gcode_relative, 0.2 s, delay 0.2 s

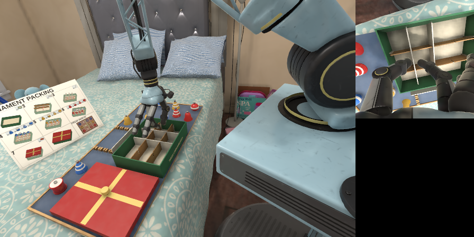R 598 63 111, -13 6 -99, -17 98 9, 14, tips 0 -20 176, 30 124 157, 0 17 178, -30 124 157. Base. Camera 9 462 570, 64 -55 -54, -70 -70 -12

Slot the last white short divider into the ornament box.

G91 G1 X15.9 Y17.0 Z1.4 A-1.0 B-0.3 C-8.3 S13.4
